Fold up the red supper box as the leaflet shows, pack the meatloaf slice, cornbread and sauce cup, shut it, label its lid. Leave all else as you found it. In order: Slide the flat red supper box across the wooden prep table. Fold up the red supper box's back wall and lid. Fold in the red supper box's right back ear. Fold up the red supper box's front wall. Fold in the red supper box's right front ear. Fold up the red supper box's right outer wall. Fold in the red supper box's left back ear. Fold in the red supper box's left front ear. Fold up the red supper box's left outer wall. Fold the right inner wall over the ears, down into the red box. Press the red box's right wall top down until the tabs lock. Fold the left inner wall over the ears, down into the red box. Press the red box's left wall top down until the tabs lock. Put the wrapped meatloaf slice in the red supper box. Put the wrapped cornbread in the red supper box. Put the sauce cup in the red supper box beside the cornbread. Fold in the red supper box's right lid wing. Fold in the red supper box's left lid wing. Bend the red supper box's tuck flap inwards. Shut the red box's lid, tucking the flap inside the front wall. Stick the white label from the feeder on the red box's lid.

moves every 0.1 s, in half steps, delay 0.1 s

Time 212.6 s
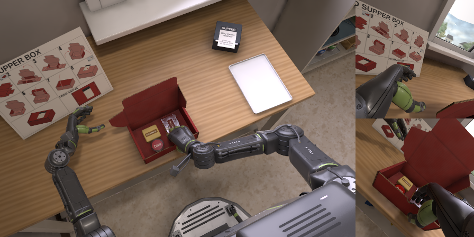C568 R502763330492599511441486579035t515522624i521572626m504572626r488572622l473574609e596724322 L427744351569550552560499420073t515497624i521409625m504409625r488409621l472408608e447722242

Rt500504501i500494500m500494500r500494500l500495500
hold
Rt500505500i500494500m500494500r500494500l500495500
Rt500506500i500494500m500494500r500494500l500495500
Rt500506500i500494500m500494500r500494500l500495500
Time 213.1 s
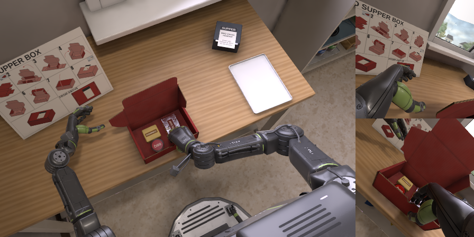C568 R502763330492599511441486579023t515527625i521565626m504565626r488565622l472568609e596724322 L427744351569550552560499420073t515497624i521409625m504409625r488409621l472408608e447722242

Rt500505500i500494500m500494500r500494500l500495500
Rt500506500i500494500m500494500r500494500l500495500
Rt500506500i500494500m500494500r500494500l500495500
Rt500506500i500494500m500494500r500494500l500495500
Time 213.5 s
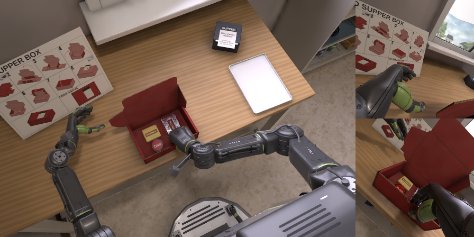C568 R502763330492599511441486579009t515534625i521557626m504558626r488558622l472562609e596724322 L427744351569550552560500420073t515497624i521409625m504409625r488409621l472408608e447722242

Rt500506499i500493499m500494499r500494499l500495500
Ri500497499m500499499r500494499l500491500
Rt501515495i499494497m500498498
Rt503526488i498488494m500495497
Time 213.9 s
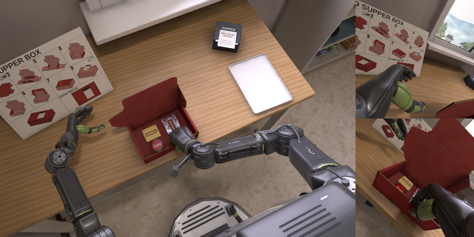C568 R502763330492599511441486579001t515538625i521553625m504553625r488550621l472553609e596724322 L427744351569550552560499420073t515497624i521409625m504409625r488409621l472408608e447722242

Rt504533483i498482491m500492496
Rt504530484r501495498
Ri499480491m501492496l500499500
Rm501492496
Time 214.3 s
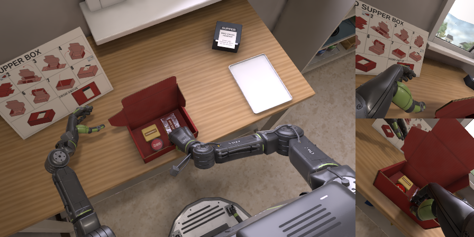C568 R502763330492599511441486579000t516541623i522554625m505552624r488550621l472551609e596724322 L427744351569550552560499420073t515497624i521409625m504409625r488409621l472408608e447722242

R503504499
R503516499t503529485i498480490
R503520499
hold
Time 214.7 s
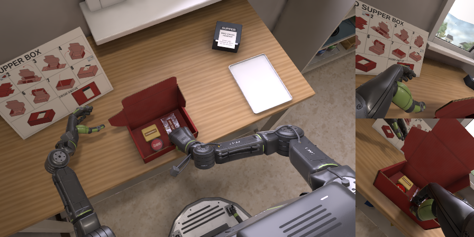C568 R502763330491599512441485579000t516541623i521553625m505552624r488549621l472551609e596724322 L427744351569550552560500420073t515497624i521409625m504409625r488409621l472408608e447722242

hold
hold
L527502517502502501500
L552502531
L549504518500492500500
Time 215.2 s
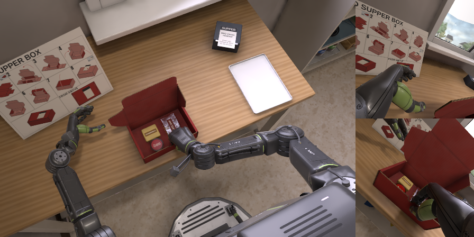C568 R502763330491599512441485579000t516541623i521553625m505551624r488549621l472551609e596724322 L431744353570550551559500419073t515497624i521409625m504409625r488409621l472408608e449723244

L536504495498482499500
L522502473500474500500
L517500464500468500500
L515500463500466500500
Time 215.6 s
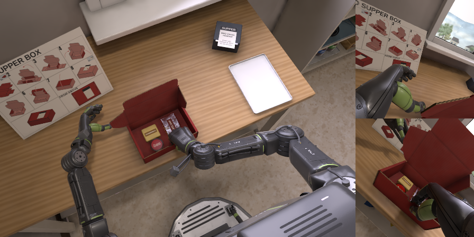C568 R502763330491599512441485579000t516541623i521553625m505551624r488549621l472551609e596724322 L437744351561550561571500429072t514496624i521409625m504409625r488409621l472408608e452729232

Rt502529486r501495497 L517498468502466501500t501502500
L516498470503464499500
L514500469501462498500t502503500
L514502471500464500500t502504500
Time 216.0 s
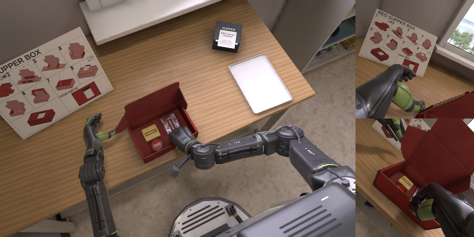C568 R502763330491599512441485579000t516540624i521553625m505551624r488549621l472551609e596724322 L439744344543550576587500451071t514495624i521409625m504409625r488409621l472408608e465738224

L516502474500464500500
L520502476498462499500e600532509
L522500477498462499500t501504499e589522508
L526498481500464500500e584516513
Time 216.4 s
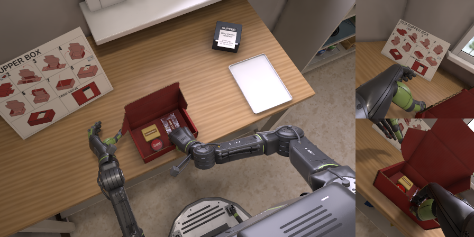C568 R502763330491599512441485579000t515540624i521553625m505551624r488549621l472551609e596724322 L442744338517550585598500480072t515496625i521409625m504409625r488409621l472408608e486745225

L534494489500470500500e575510515
L537492502498488499500t500503500e526502506
L535490514498508499500e470496493
L527494522500526500500e428490484
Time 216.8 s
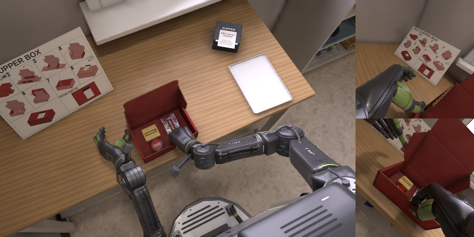C568 R502763330491599512441485579000t516540624i521553625m505551624r488549621l472551609e596724322 L447742337507550586600500492072t515496624i521409625m504409625r488409621l472408608e491746226

L521496525500534500500t501505500e414484486
L517496525498536499500
L516494527498538499500
L515496529500536500500
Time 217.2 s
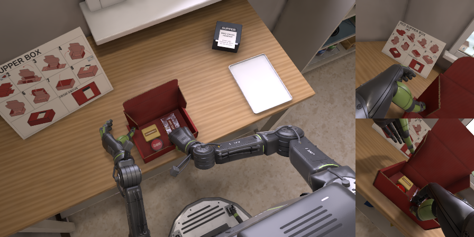C568 R502763330491599512441485579000t515540624i521553625m505551624r488549621l472551609e596724322 L453740342528550582594500467074t514498625i521409625m504409625r488409621l472408608e473742224

L517496530500536500500
L516496532500536500500
L512496530501534498500t502501499
L508498517499520497500t503500499
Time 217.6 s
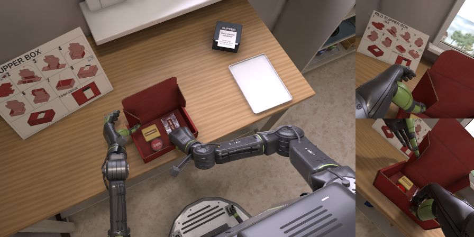C568 R502763330491599512441485579000t515540624i521553625m505551624r488549621l472551609e596724322 L457739349549550571582501443076t514500624i521409625m504409625r488409621l472408608e457733227

Lt503499500
L502500501500500500500t502498500
hold
Lt501493500i500506500m500505500r500506500l500505501
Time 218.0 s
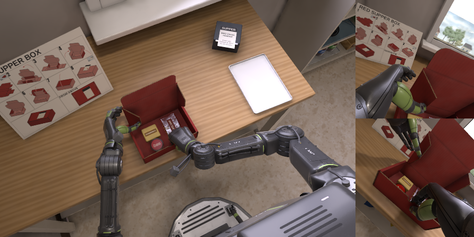C568 R502763330491599512441485579000t515540624i521553625m505551624r488549621l472551609e596724322 L458739350554550568578500438075t515499624i521409625m504409625r488409621l472408608e455732227

L502502501500500500500t500492500
Lt500492500i500506500m500505500r500506500l500505501
L502502501500502500500t499493500i500506500m500505500r500505500l500501499
Lt499498500i500506500m500505500r500505500l499498499
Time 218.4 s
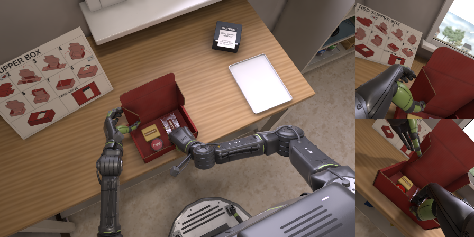C568 R502763330491599512441485579000t515540624i521553625m505551624r488549621l472551609e596724322 L458739350554550568578500437064t516493624i521416625m504414625r488415621l473416611e455732227

Rt501528486 L502500501500502500500i500505500m500505500r500505500l499497498
Li500505500m500505500r500505500l499497498
L502502501500502500500i500505500m500504500r500505500l499497498
L502502501t500500501i500505500m500505500r500505500l499492498
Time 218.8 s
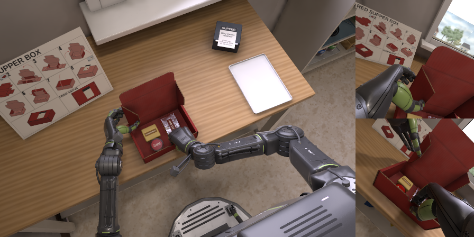C568 R502763330491599512441485579000t515540623i521553625m505551624r488549621l472551609e596724322 L459739350556550567577500436056t515492624i521423625m504421625r488421621l473418611e454731227

L504500502500502500500i500505500m500504500r500504500
Li500504500m500504500r500504500
L503500504500502500500t501500500i500504500m500504500r500504500
Li500504500m500504500r500504500
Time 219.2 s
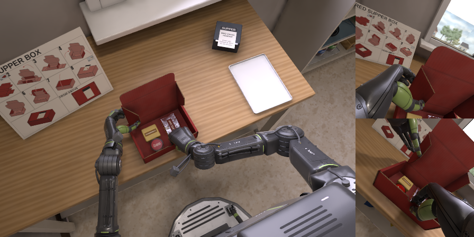C568 R502763330491599512441485579000t515540623i521553625m505551624r488549621l472551609e596724322 L459739350557550566576500435050t514492624i521428625m504426625r488427621l472410609e453731228

L502502501499502502500i500504500m500504500r500504500
Li500504500m500504500r500504500
L504500502500502500500i500504500m500504500r500504500
Li500504500m500504500r500504500
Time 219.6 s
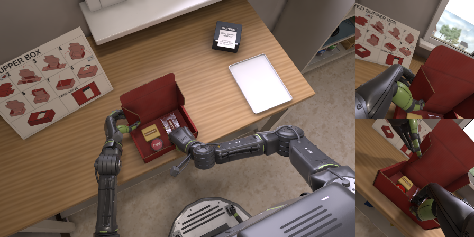C568 R502763330491599512441485579000t515540623i521553625m505551624r488549621l472551609e596724322 L459739350557550565575500434045t515492624i521433625m504431625r488432621l472410609e452730228

L504500502500502500500i500505500m500504500r500499500
Li500505500m500504500
L505500503500502500500t501496500i500501500m499500500r500499500
Lt502482499i500506498m500502499r500501500
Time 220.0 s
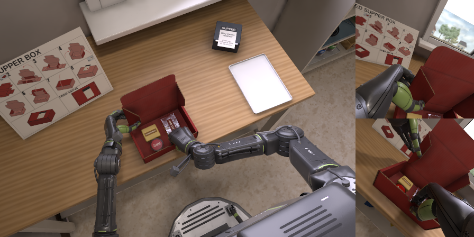C568 R502763330491599512441485579000t515540623i521553625m505551624r488549621l472551609e596724322 L460739351558550564574500433043t514493624i521437626m504434625r488432621l472410609e452729228

L504500502501502498500t503469495i500512495m500505497r500503499l500501500
Lt504462491i499517493m500508496r500504499
L503500499500502500500t503473493m500506498l500502500
Lt501489497i499515495m500509499l500502501
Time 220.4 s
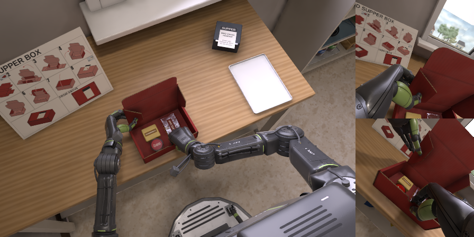C568 R502763330491599512441485579000t515540623i521553625m505551624r488549621l472551609e596724322 L461739351560550563573500431005t516462620i520446622m504440622r488435620l472411609e451729228

L502500501500502500500t500499501i500513497m500508500
L504500502500504500500t500498500i500514497m500508499
Lt501491497i500513495m501507498r500501500l500499500
Lt502486495i499513494
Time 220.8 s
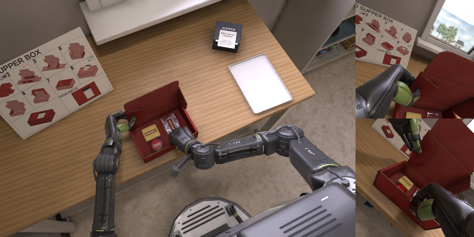C568 R501763330491599512441485579000t515540623i521553625m505551624r488549621l472551609e596724322 L460739351561550562571500430003t515466621i521450623m504445623r488435620l472413610e450728228

Lt502482493i499513493m501506497r500502500
Rt501527487 Lm500506497
Lt503485495i502515495m500507498
L501502498500496500500t502495498i502506498m500502499r500499500l500499500
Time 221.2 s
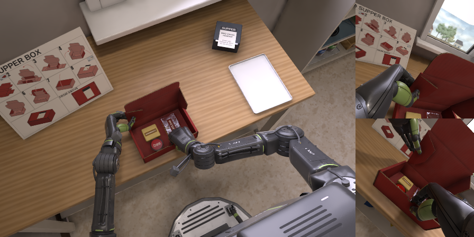C568 R502763330491599512441485579000t515540623i521553625m505551624r488549621l472551609e596724322 L461738351561550562571500430002t513465621i517450623m505446623r488437620l472412610e450728228

L500500496500494500500t501502500i501499500m500499500r500498500
L501500494500494500500t501503500i501496499m500496499r500495500l500497499
L498498495500494500500t501505501i500495500m500495500r500494500l500496498
L498498495t502517502i500478500m500485500r500488501l500490496
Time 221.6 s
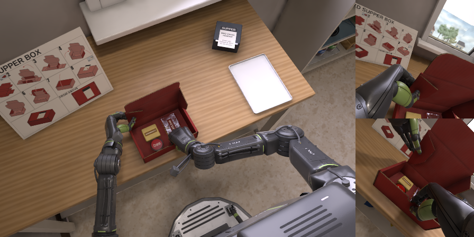C568 R502763330491599512441485579000t515540623i521553625m505551624r488549621l472551609e596724322 L460738350559550564574500433009t513468621i518446624m505442624r488434620l472410609e452730227

L498496495500496500500t503520502i502477500m500484500r500492501l500493497
L498498495500494500500t503521502i503478500m500483500l500498500
L500498496500494500500t502515501i502493501m500491501l500504502
L497498496498494499500t502509500i501501501m500498501r500499500l500506503
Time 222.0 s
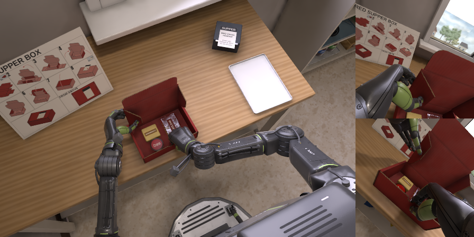C568 R502763330491599512441485579000t515540623i521553625m505551624r488549621l472551609e596724322 L460737349556550567577500436055t515492624i521421625m504423624r488425621l472405607e454731226

L497498496500494500500t501504500l500506502
L498498495500494500500t501500500l500508501
L496498494500496500500t501498500m500501500l500509501
L490498493t500496500l499506500
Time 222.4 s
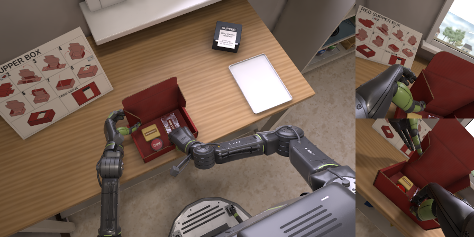C568 R502763330491599512441485579000t515540623i521553625m505551624r488549621l472551609e596724322 L459737348553550569579500439055t516495624i521425625m504424625r488424621l472415609e456733225

L484500492t500494500l500507500
L480500491t500493501
L478502490t499493501
L477502487
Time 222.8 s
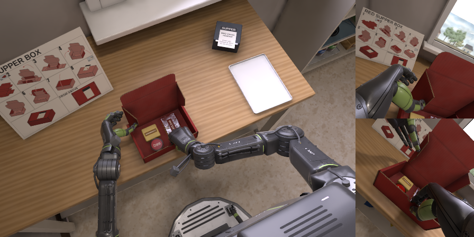C568 R502763330491599512441485579000t515540623i521553625m505551624r488549621l472551609e596724322 L455737346553550569579500439050t516490624i521425625m504424625r488424621l472422609e453731223

L475502486t499498500
L472500480t499498499e473480477
L467500471500502500500t500496499
L463500461500506500500t500495500
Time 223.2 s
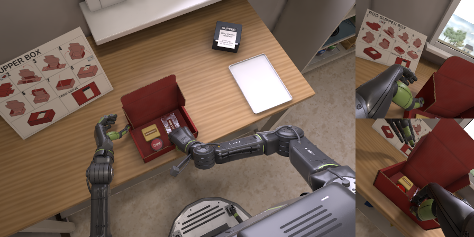C568 R502763330491599512441485579000t515540623i521553625m505551624r488549621l472551609e596725322 L449737342553550569579500439046t515486624i521425625m504424625r488424621l472422609e447726218

L463500456500508500500
L476500471
Rt501526488i498480490m500492496r501495497 L493500490500502500500
hold
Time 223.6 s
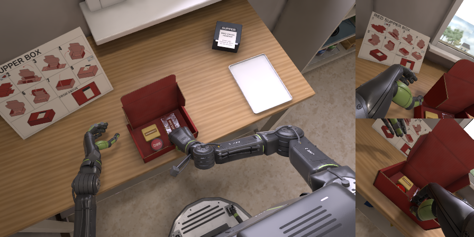C568 R502763330491599512441485579000t515540623i521553625m505551624r488549621l472551609e596725322 L443737335556550566576500435042t515482625i521425625m504424625r488424621l472422609e442720211

hold
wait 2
L499502502
L499504502
hold
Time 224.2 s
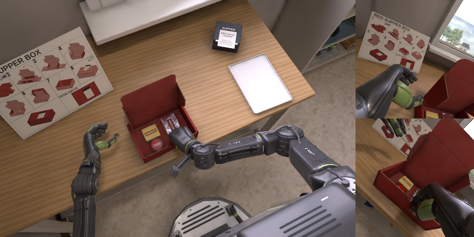C568 R501763330491599512441485579000t515540624i520553625m504551624r488549620l472551609e596725322 L443737335556550566576500435042t515481625i521425625m504424625r488424621l472422609e442720212

L502500501
hold
hold
R505508498t500514495i500489496m500496498r500498499 L507504490500514509500t500495500i500504500m500504500r500505500l500505500
R505498498t499500500i500499500m500499500r500499500 L512506479499528517500
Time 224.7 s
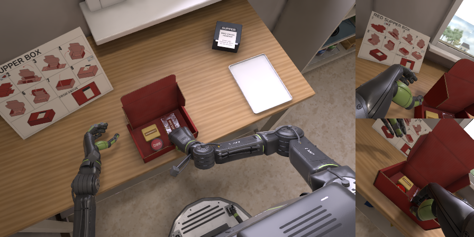C568 R502763330491599511441486579000t515540624i521553625m504551624r488549620l472551609e596724322 L444737334558551564573502432040t515481625i521426625m505425625r488425621l472423609e440718211

Rt500498500i500502500m500502500r500502500l500502500 L510506474500532520500i500504500m499504500
R504500497t500496500i500504500m500504500r500504500l500505500 L513504473500532520500t500497499i500501500m499500500l500502500
Rt500490499i500510499m500509500r499512500l500513500 L514504474501532521500t500490498i500505499m500502500
R503494499t500477500i500526500m500519501r500521501l500524501 L516504474501532521500t500497499i500501500m501500500
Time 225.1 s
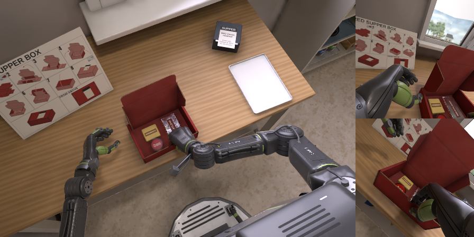C568 R502763330492599511441486579007t515535624i521558625m504556624r488554621l472556609e596724322 L447739329563560549554512417030t516474624i521430625m504428625r488429621l472427609e433708209

R500472500t500469500i499529500m500530501r500533501l500529501 L516506474500532520500t500493499i500504500m500502500
R500450500t500464501i500536500m500535502r500539501l500536495 L516506474500532520500t500505501i500498500
R501440498t500473500i500526499m500534500r500534500l500528493e489478519 L515506476500532520500i500499500
R501436498502502501500t500481498m500523499r500521499l501516494 L516506474500532520500
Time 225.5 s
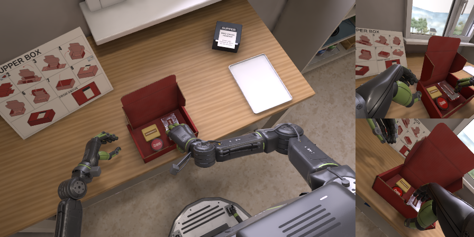C568 R502754330492599511441486579085t515496625i521598626m504594627r488597623l472596606e594722324 L450741323563570534530518406028t515474624i521431625m504430625r488429621l472428609e433708208

R494432493512506508500i500507499r500509499l501507497 L518504475501532521500
R486428482522510515500i500504499l500504498 L518504475500532520500
R481424480527512517500r500501500 L516504474500532520500
R480426482529512518500r500501500e454488499 L516506474501532521500
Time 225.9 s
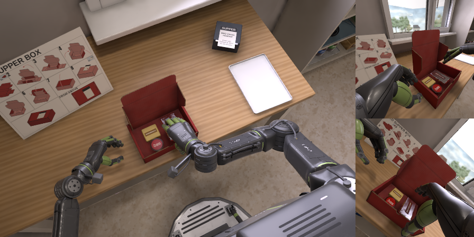C568 R499738328484595526448470580096t515488623i521606624m504606625r488606622l472604602e588720325 L453742317558579519504521402030t515476624i521430625m504430625r488429621l472428609e433707209

R471428486529510518500e447482500 L516508479505530518500
R459430494529508518500e441480499 L518510486508530515500
R450432499532508517500e437478497 L516512494516528512500
R447434504532506517500e440474496 L516512499523526508500
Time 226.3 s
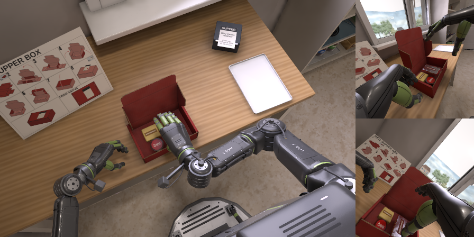C568 R489722327474584548459446574096t515488623i521606624m504606625r488607622l472605602e575716324 L456745313551585514479528406030t515476624i521430625m504430625r488429621l472428609e434709211

R447442519526504514500e453470500 L517516501525526507500
R450452541521504512500e468468507 L516516503527526508500
R454462565514502509500e482470511 L516514503526526510500
R460474576509500504500e493474515 L517516501524526509500
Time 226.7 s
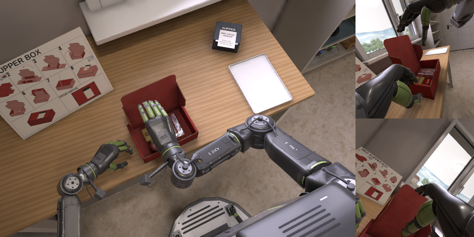C568 R477711337469573561467431565096t515488623i521606624m504606625r488607622l472605602e568709326 L459748314549585521460543419030t515476624i521430625m504430625r488429621l472428609e438715213

R477486549505498503500e499482511 L517516501525528507500
R495496515 L514516502525528507500
L514514502525526507500
L515514500525526507500
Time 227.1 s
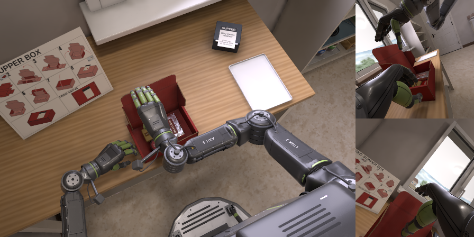C568 R474709343468571563467430563096t515488623i521606624m504606625r488607622l472605602e568707327 L462752315549583527442554439030t515476624i521430625m504430625r488429621l472428609e442720218

R503500499 L515514500523524508500
L513518501521520507500
L509526500512514503500
L504528500504504502500
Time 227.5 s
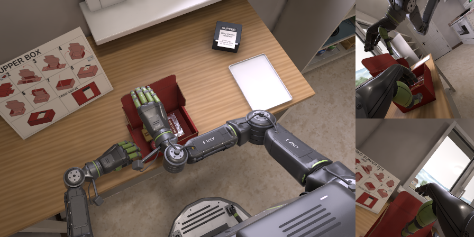C568 R474709343468571563467430563096t515488623i521606624m504606625r488607622l472605602e568707327 L464757315550581531432559457030t515476624i521430625m504430625r488429621l472428609e444723223

L503530499
L501528498
L503518499
hold
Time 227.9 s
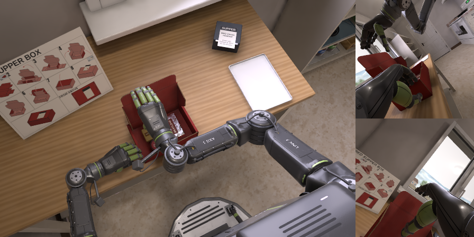C568 R474709343468571563467429563096t515488623i521606624m504606625r488607622l472605602e568707327 L464760315550580532432560457032t515476624i521427625m504430625r488429621l472428609e446724224

Li500504500
hold
Li500505500
Li500506500
Li500507500
R504500502
Li500507499
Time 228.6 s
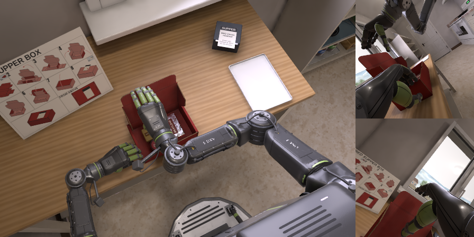C568 R474709343468571563467429563096t515488623i521606624m504606625r488607622l472605602e568707327 L464760315551580533433560457032t515476624i521428626m504430625r488429621l472428609e446725224

Li500507499
Li500508499
hold
R493506519493500497500 L505514498i499508499
R476518551478500490500
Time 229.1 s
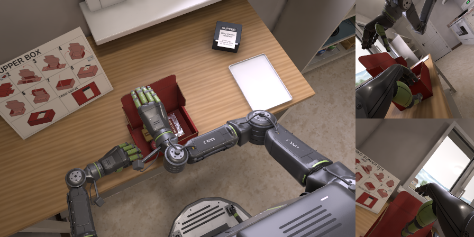C568 R473709345468573561466431564096t515488623i521606624m504606625r488607622l472605602e568707327 L464760316551580533433561457032t515476624i521428626m504430625r488429621l472428609e446725224

R467524571469500486500 Li499509498
R464526574467498485500e476464509
R469530563468498483500e474448514
R478534547466498482500e476444513 Li500509498
